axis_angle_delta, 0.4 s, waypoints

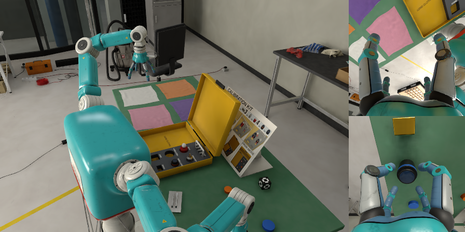R 278 -516 65, 0 0 -100, 82 57 0, 65, tips 0 -40 123, 39 0 123, 0 39 123, -39 0 123. L 349 334 358, 0 0 -100, 0 -100 0, 126, tips 0 73 123, 73 0 123, 0 -73 123, -73 0 123. Base. Camera -164 -861 952, 42 71 -56, 86 -52 -1

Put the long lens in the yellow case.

right position: 0.0 -0.1 -2.5; rotation: 0.11 -0.91 -0.41 0.1; gripper: 5.6; thumb: 0.0 0.5 0.0; index: -0.6 0.0 -0.1; middle: 0.0 -0.7 -0.1; ring: 0.7 0.0 -0.1
left position: 0.0 0.0 0.0
base: 0.0 0.0 0.0
